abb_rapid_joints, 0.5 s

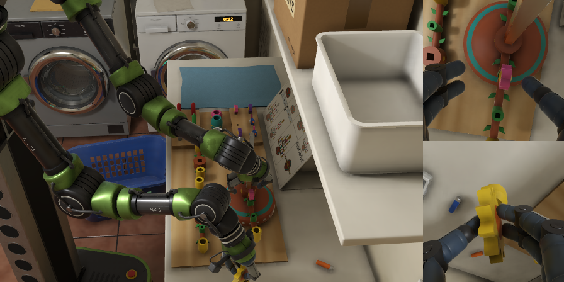R joints 7 19 89 -12 -68 -149, 653 -298 171, 9 13 -99, -82 58 0, 11, tips 0 -16 146, 12 11 146, -12 14 146. L joints -32 37 56 -41 -82 -138, 630 -1 165, -15 34 -93, 96 29 -5, 60, tips 0 39 146, 12 -37 147, -12 -38 146. Torso joints 785. Base. Camera 707 -1022 1233, -13 74 -66, 99 17 0
T_ROB_R: MoveAbsJ [7.5,18.8,89.1,-11.9,-68.4,-148.5], vmax, fine, tool0;
T_ROB_R: g_MoveTo 11.1;
T_ROB_R: Set_thumb [0.0,-15.6,145.8];
T_ROB_R: Set_index [11.5,11.1,146.3];
T_ROB_R: Set_middle [-11.5,14.0,145.7];
T_ROB_L: MoveAbsJ [-31.8,37.4,56.4,-40.8,-81.9,-137.9], vmax, fine, tool0;
T_ROB_L: g_MoveTo 59.6;
T_ROB_L: Set_thumb [0.0,39.0,145.7];
T_ROB_L: Set_index [11.5,-37.4,146.5];
T_ROB_L: Set_middle [-11.5,-37.9,146.4];
Set_torso [785.0];
Set_base [0.0,0.0,0.0];

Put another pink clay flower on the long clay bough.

T_ROB_R: MoveAbsJ [7.4,18.9,89.0,-12.0,-68.4,-148.5], vmax, fine, tool0;
T_ROB_R: g_MoveTo 0.0;
T_ROB_R: Set_thumb [0.0,6.1,136.0];
T_ROB_R: Set_index [11.5,-3.5,139.8];
T_ROB_R: Set_middle [-11.5,-4.3,137.4];
T_ROB_L: MoveAbsJ [-33.4,19.8,86.6,-43.0,-91.7,-139.2], vmax, fine, tool0;
T_ROB_L: g_MoveTo 60.0;
T_ROB_L: Set_thumb [0.0,39.3,145.7];
T_ROB_L: Set_index [11.5,-37.8,146.6];
T_ROB_L: Set_middle [-11.5,-38.0,146.3];
